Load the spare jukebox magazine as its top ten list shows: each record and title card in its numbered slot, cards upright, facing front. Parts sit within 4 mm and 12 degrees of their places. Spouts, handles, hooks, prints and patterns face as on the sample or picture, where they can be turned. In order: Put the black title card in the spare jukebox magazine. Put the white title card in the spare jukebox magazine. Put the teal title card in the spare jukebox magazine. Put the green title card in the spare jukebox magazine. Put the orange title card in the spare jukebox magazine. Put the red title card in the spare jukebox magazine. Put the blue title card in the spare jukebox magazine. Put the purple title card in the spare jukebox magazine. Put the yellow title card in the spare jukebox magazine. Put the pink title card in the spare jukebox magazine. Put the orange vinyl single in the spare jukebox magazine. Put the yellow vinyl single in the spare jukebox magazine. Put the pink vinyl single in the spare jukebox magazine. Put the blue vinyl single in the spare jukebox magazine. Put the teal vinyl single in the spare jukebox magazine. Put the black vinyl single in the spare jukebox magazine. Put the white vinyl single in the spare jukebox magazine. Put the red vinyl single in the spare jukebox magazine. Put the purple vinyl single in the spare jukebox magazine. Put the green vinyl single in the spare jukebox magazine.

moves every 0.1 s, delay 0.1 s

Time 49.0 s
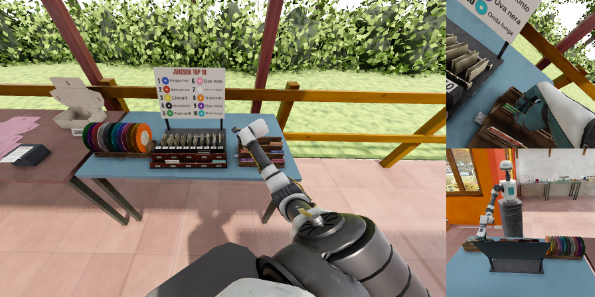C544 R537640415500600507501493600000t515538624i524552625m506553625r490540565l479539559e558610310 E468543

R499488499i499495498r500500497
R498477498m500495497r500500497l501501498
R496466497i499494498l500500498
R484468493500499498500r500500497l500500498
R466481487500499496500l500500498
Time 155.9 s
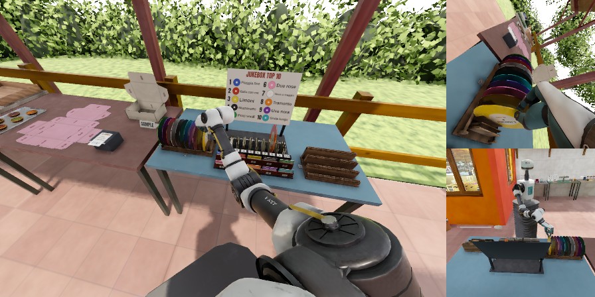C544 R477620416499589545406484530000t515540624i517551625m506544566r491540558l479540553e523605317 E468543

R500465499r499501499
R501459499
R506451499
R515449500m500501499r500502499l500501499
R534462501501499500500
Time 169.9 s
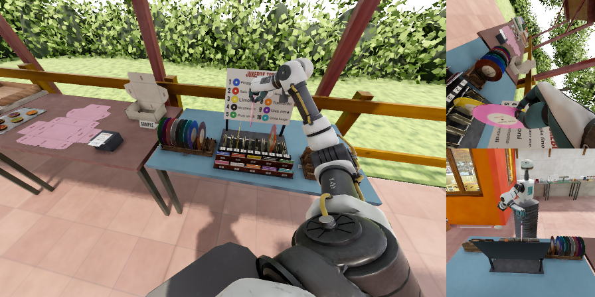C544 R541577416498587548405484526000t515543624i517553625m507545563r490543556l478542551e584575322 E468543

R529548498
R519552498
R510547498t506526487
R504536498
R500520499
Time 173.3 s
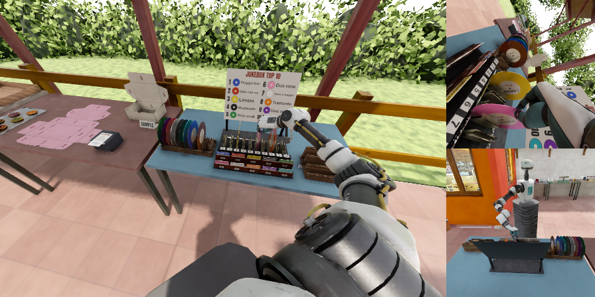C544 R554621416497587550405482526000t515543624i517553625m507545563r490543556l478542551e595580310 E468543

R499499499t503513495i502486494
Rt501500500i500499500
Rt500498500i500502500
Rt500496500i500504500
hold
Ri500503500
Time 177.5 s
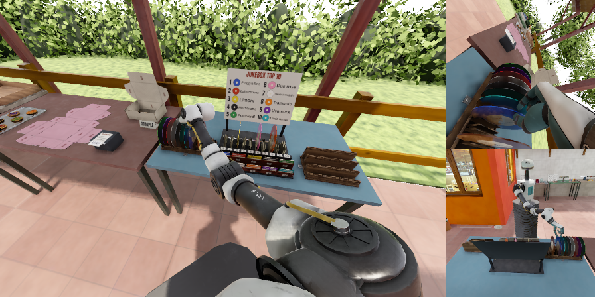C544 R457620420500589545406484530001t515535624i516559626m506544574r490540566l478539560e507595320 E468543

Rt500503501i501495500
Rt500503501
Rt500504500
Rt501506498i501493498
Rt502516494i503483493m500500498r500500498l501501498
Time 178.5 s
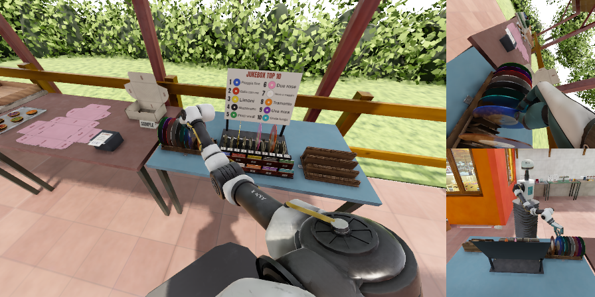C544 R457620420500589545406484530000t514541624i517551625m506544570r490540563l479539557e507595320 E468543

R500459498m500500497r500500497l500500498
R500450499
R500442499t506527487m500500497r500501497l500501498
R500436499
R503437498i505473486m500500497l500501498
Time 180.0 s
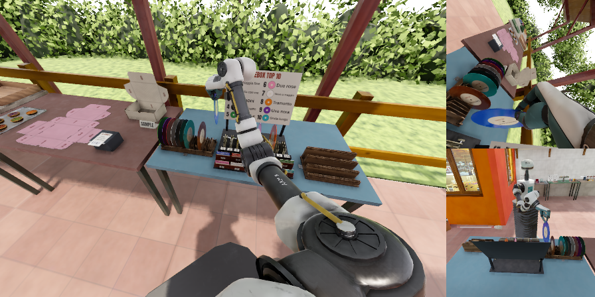C544 R494578422497587549405482526000t514541624i517551625m506545562r490543556l478542551e533586333 E468543

R523552500
R514553499
R506542499
R503529499
R500512499
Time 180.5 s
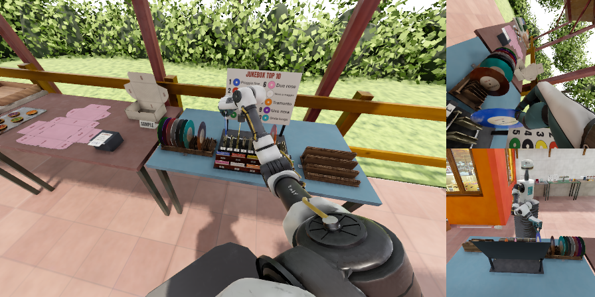C544 R505602423496587549405482525000t514541624i517551625m506545562r490543556l478542551e548597326 E468543

R500504498
Rt508527487i505473486
hold
hold
hold
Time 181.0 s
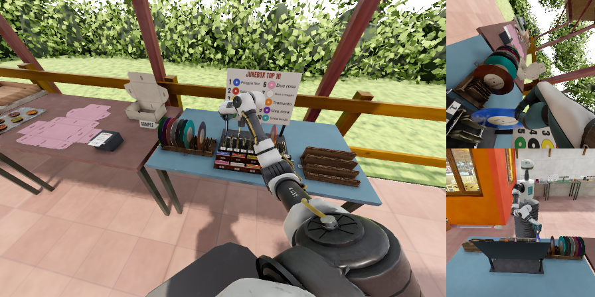C544 R505606423496587549405482525000t514541624i517551625m506545562r490543556l478542551e548598324 E468543

hold
R498499497501500500500
R498501495501500501500
R498501495
hold
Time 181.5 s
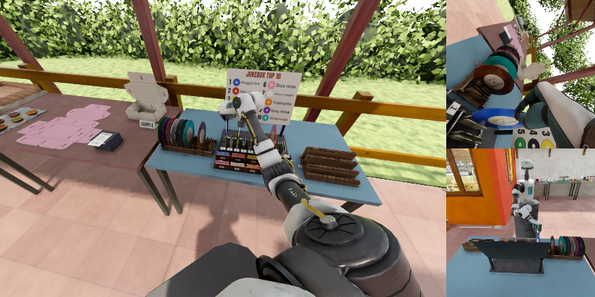C544 R505606422496587550405481525000t514541624i517551625m506545562r490543556l478542551e549599324 E468543

hold
hold
hold
Rt509528486
hold
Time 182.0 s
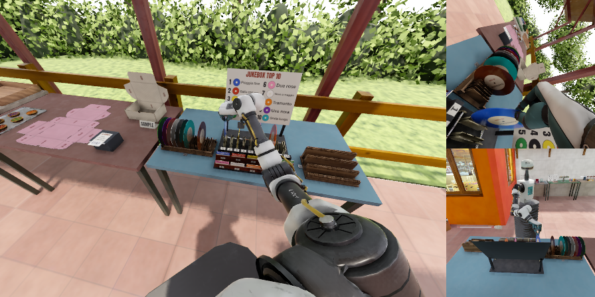C544 R505606422496587550405481525000t514541624i517551625m506545562r490543556l478542551e549599323 E468543

hold
R500498499501503501500
R500498499501505502500
R500498499500506503500
R500497499500506503500
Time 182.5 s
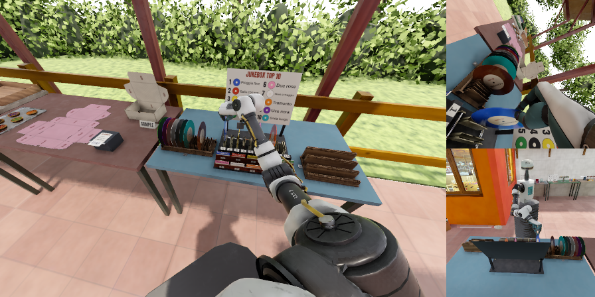C544 R505607422496586550406479528000t514541624i517551625m506545562r490543556l478542551e549600323 E468543

hold
hold
hold
hold
hold
hold
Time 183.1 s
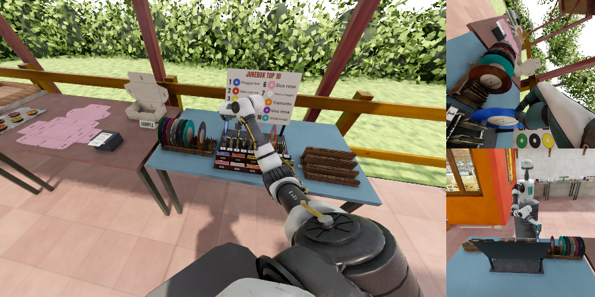C544 R505606422496586550408477533000t514541624i517551625m506545562r490543556l478542551e549601322 E468543

hold
R499502498
R499508498
R499513498
R499515499
R500520499500499500500
R500524498
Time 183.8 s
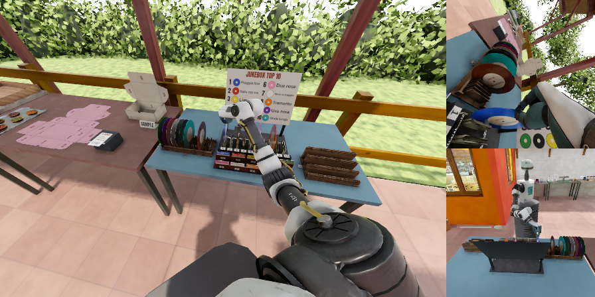C544 R505611422496586550408477533000t514541624i517551625m506545562r490543556l478542551e549602321 E468543

R500522498
R499516498
R499508498t510528486
R500502498
hold
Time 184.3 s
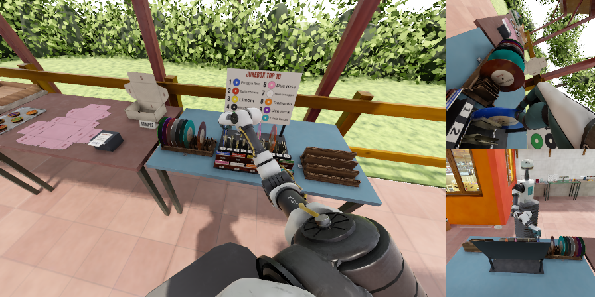C544 R505621422496586550408477532000t514541624i517551625m506545562r490543556l478542551e549605318 E468543

hold
hold
R499498499t508521491i504480491
Rt503507498i501493498
R499499499t500499500i500501500
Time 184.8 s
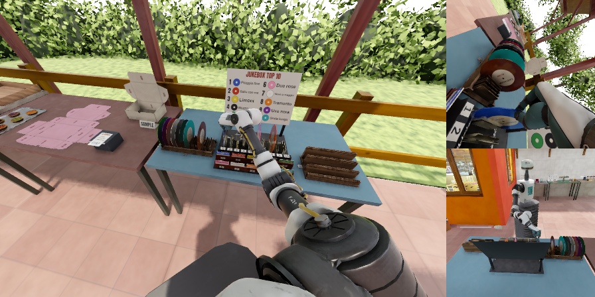C544 R505621422496586550408477532000t515541624i517551625m506545562r490543556l478542551e550605318 E468543

Rt500497500i500503500
Rt501496499i499508501
Rt501495500i498512500m500499505r500498504l500499502
Rt501495500i498513499m500499506r500499503l500498505
Rt500499500i499507499m500500506r500498507l500499504
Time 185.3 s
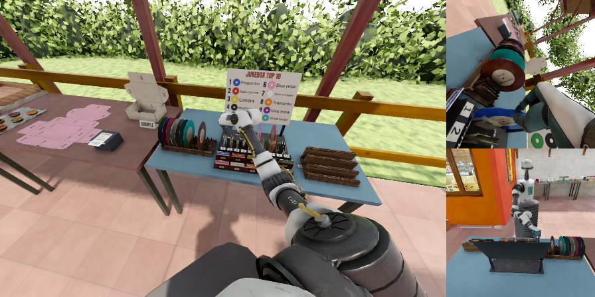C544 R505621422496586550408477532000t515535624i516556627m506544564r490543557l478541552e549605318 E468543

Ri500500499m500500504r500499504
R500493498i500497500m500501504r500500504l501500502
R500485498m500500502r500500502
R499477499m500500502r500500502l500500502
R498472499m500500502r500500502l500500502
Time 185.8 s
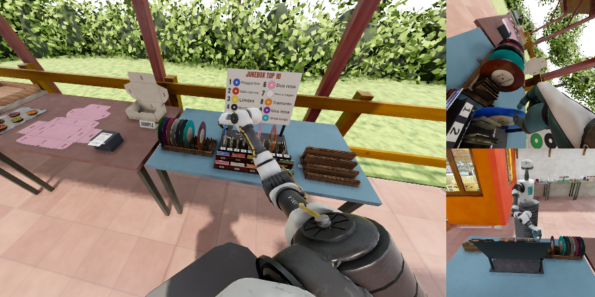C544 R505620422496586550408477532003t515534624i516560625m507544571r490541564l479540557e550605319 E468543

R488475498r500500502
R473480498499499499500m500500502r500499501
R456488498l501499501
R446493498498499498500
R442497497
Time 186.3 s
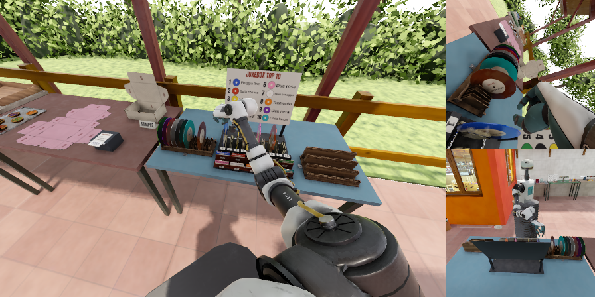C544 R496610422496587549408478532003t515534624i516560625m507544574r490540566l479540559e540602322 E468543

R442496497499499498500
R442496497499499498500
R442496497498499498500
R442498497
R444498498499499499500
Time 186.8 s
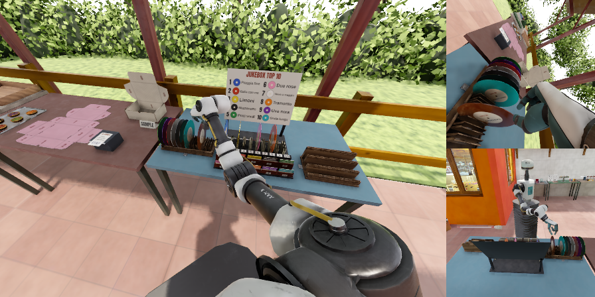C544 R469609421498589547407482531003t515534624i516560625m507544574r490540566l479539560e515596322 E468543

R454501498499499499500
R472506498
R488510498
hold
hold
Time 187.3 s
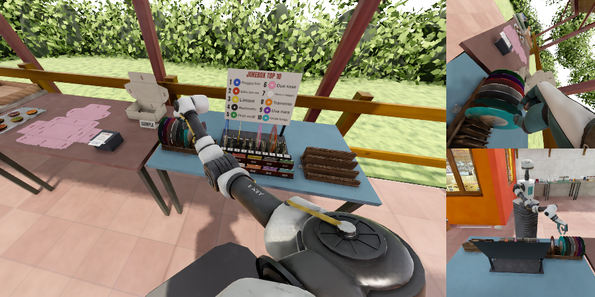C544 R451612421499589545406484530003t515534624i516560625m507544574r490540566l479539560e502588322 E468543

hold
R499498498
R499499498500500499500
R500503497
R500507497
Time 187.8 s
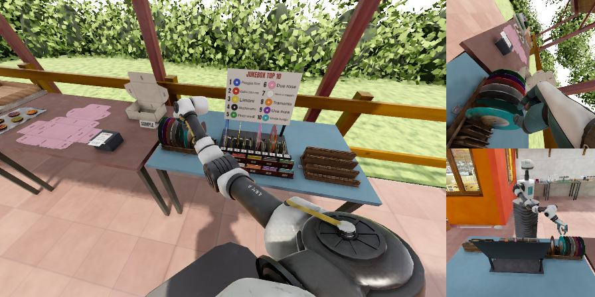C544 R450613421499589545406484530003t515534624i516560625m507544574r490540566l479539560e502588322 E468543

R500512497
R500514498
R500513499
R500509499t500504500i500496500
R500505499
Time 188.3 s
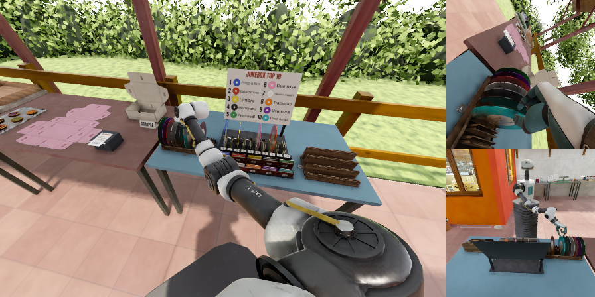C544 R450619421500589545406484530003t515534624i516560625m507544574r490540566l479539560e502590321 E468543

R500502498i500496500
Rt500504500i500495500
hold
Rt500503501i500495500
Rt501504499i501495498
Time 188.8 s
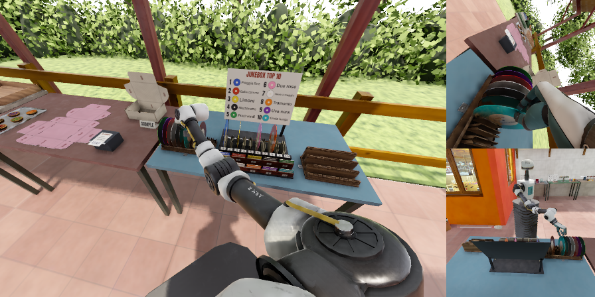C544 R450621421500589545406484530000t515539624i516554626m507544574r490540566l479539560e502591321 E468543

Rt502514494i503484493m500499497r500500498l500501498
Rt504525488i505477488r500500497l500500497
Rt504529485i505477487m500500497r500500497
Rt504532485i505476487m500500497r500500497l501500497
R501498498t504530486i505473486m500500497r500500497
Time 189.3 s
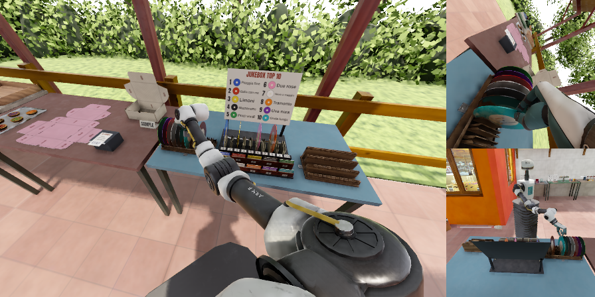C544 R450621421500589545406484530000t515540624i517550625m507543571r490540563l479539557e502590321 E468543

Rt505529487i506472486m500500497r500500497l501501498
Ri506470485m500500497r500500497l500500498
hold
Ri506471485m500500497r500501497l500500498
R499493499
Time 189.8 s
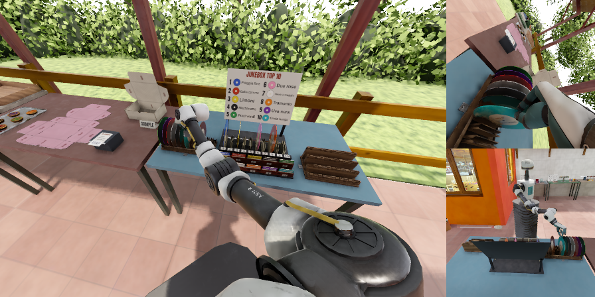C544 R451621421500589545406484530000t514540624i517550625m507544567r491540559l479540553e503591321 E468543

R499483499
R499470499i506473486m500501498r499501499l500501499
R500461498
R500452498
R499444498t505530486m500501499r500502499l500501499
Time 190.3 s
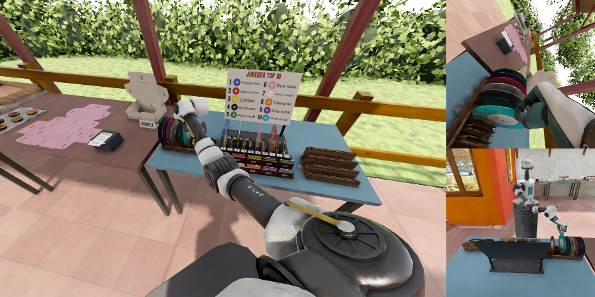C544 R451612421500589545406484530000t514540624i517550625m507544563r490541557l479541552e502588322 E468543

R502439498
R507437498
R518441498500499500500
R530446497500498500500
R543457496501497500500
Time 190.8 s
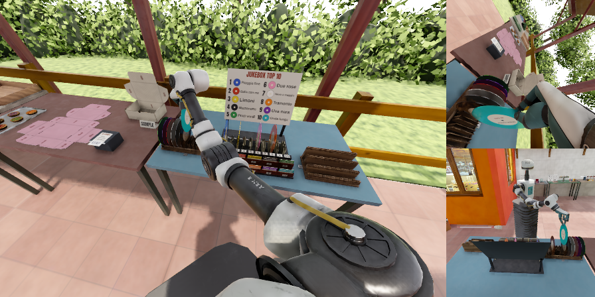C544 R453585421499589545406484530000t514540624i517550625m507545562r490543556l478542551e501578327 E468543

R552470496501497500500
R559483496501497500500
R561492496500496500500
R563497495500496500500
R562498495500496500500
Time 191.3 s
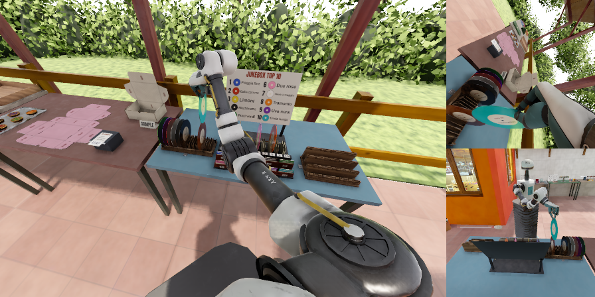C544 R478572420497589546404484525000t514540624i517550625m507545562r490543556l478542551e518580333 E468543

R563498495501497500500
R562497495501496500500t506530485
R562498495501496500500
R562497496501496500500
R562498496500497501500
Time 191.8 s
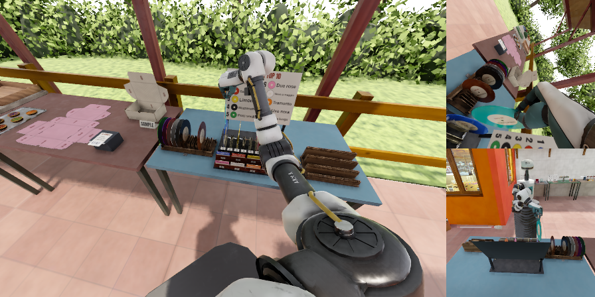C544 R508572418494588547403484518000t514540624i517550625m507545562r490543556l478542551e548583334 E468543

R562498495500497501500
R562498495501496500500
R563497495501496500500
R562497495501496500500
R560498495500496501500
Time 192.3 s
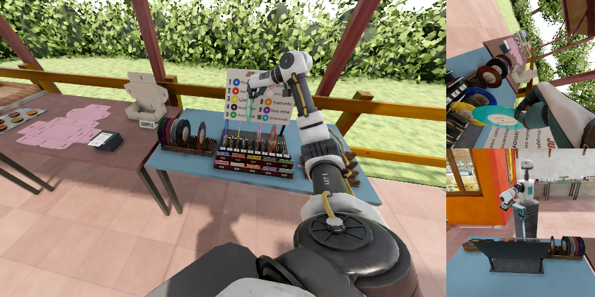C544 R538572417491587548402483512000t515540624i517551625m507545562r490543556l478542551e577574327 E468543

R551498496
R538498497501498500500
R522498497
hold
R501498498
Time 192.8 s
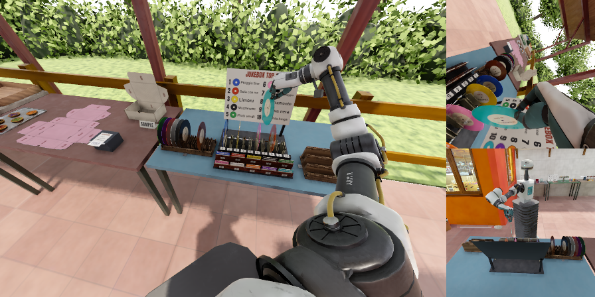C544 R560572416488587548402482508000t514540624i517551625m507545562r490543556l478542551e590565321 E468543

hold
hold
Rt507531485i506474486 B500500499
B503498489
B506495471
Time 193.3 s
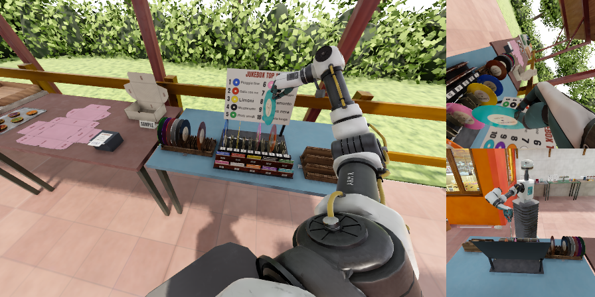C544 R561572416488587548402482508000t515541624i517551625m507545562r490543556l478542551e590565321 E468543

B510493454
B511491446
B511491450
B508494464
B504498483
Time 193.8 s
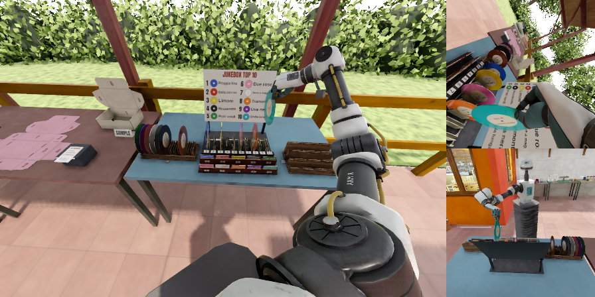C544 R561572416488587548402482508000t515541624i517552626m507545562r490543556l478542551e590565321 E468543

hold
hold
R500498497500500500500
hold
hold
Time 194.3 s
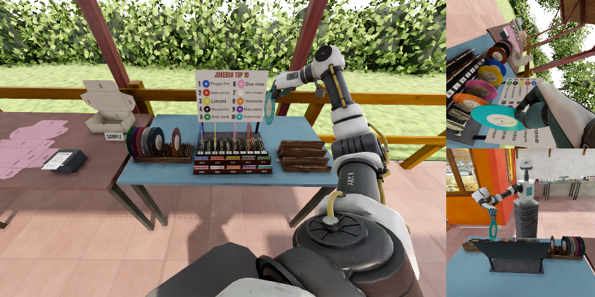C544 R560571416488587548402483508000t515541624i517552626m507545562r490543556l478542551e590565321 E468543

hold
hold
hold
hold
hold
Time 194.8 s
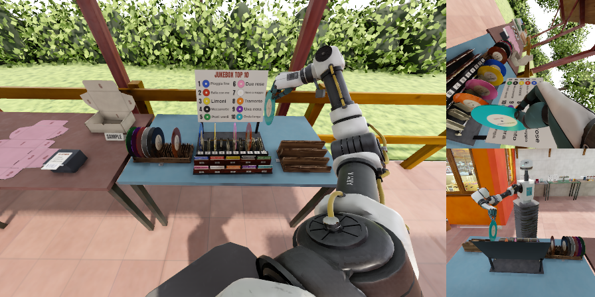C544 R560572416488587548402482508000t515541624i517552626m507545562r490543556l478542551e590565321 E468543

R500510499500500501500
R501524500500500503500
R501542500
R501552499
R499557498
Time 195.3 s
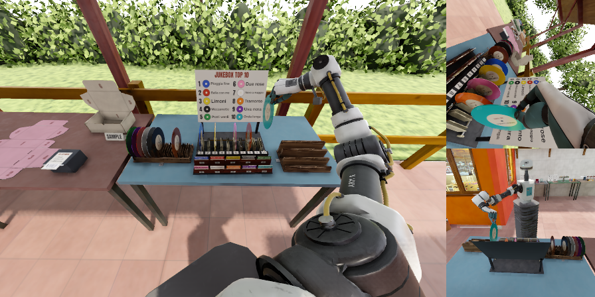C544 R561580417486587548402480508000t515541624i517552626m507545562r490543556l478542551e592566319 E468543

R499555498
R499543498
R499528498
R499512498
hold
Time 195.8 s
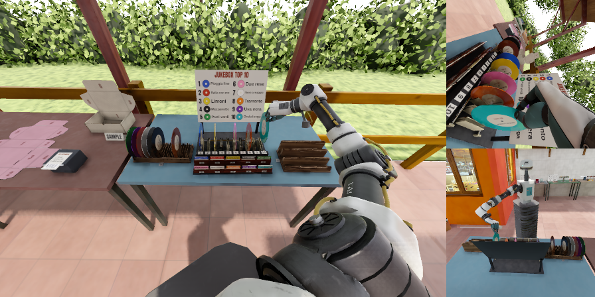C544 R561604416486587548402480508000t515541624i517552626m507545562r490543556l478542551e594572315 E468543

hold
hold
R499498498
hold
hold
hold
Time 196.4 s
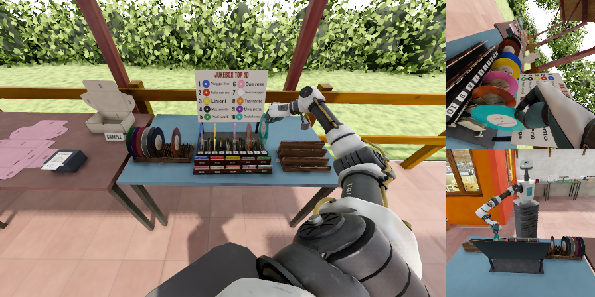C544 R561605416486587548402480508000t515541624i517552626m507545562r490543556l478542551e594572315 E468543

hold
hold
R499497498
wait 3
R500502498
R501506498
R501510498
R500510498
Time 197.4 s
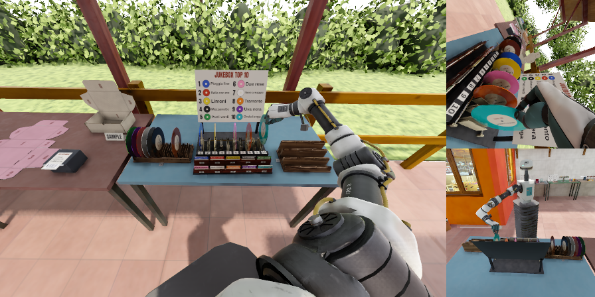C544 R561607416486587548402480508000t515541624i517552626m507545562r490543556l478542551e594573315 E468543

R499513498501499500500
R499517498
R499520498
R499520498
R499517498500500499500
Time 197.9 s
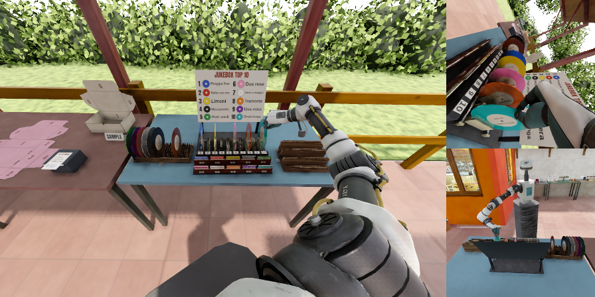C544 R561616416485586548402479507000t515541624i517552626m507545562r490543556l478542551e592576314 E468543

R499513498
hold
R500501498
hold
hold
